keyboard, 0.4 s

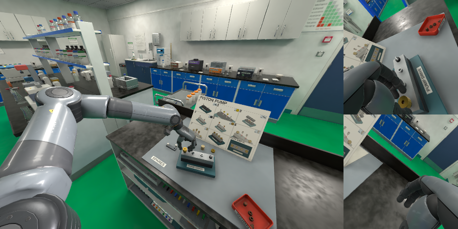R 556 362 146, -1 100 0, 59 0 80, 56, tips 17 11 124, 27 83 125, 6 83 124, -16 83 121. L 71 466 426, -9 100 1, -99 -9 7, 28, tips 17 -24 124, 25 -69 125, 6 -69 124, -13 -40 67. Base. Camera 584, 0 52 85, 100 0 0

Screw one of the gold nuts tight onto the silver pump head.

R> x1 L> d2 w1 k1 q34
